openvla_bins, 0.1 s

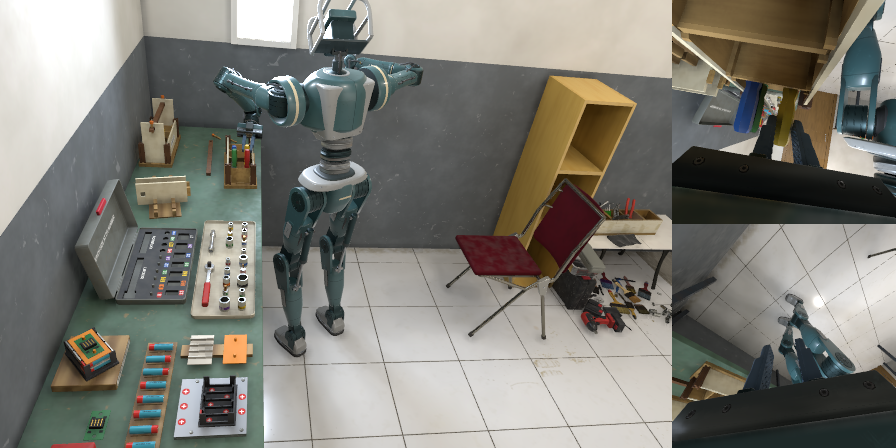R 43 -572 2419, -13 94 32, 95 21 -23, 31. L -388 -328 2186, -5 90 -44, 99 9 8, 22. Base. Camera 1143, 11 -82 -56

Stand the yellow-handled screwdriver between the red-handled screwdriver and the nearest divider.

128 128 128 128 128 128 73 128 129 129 128 128 128 0 128 128 128
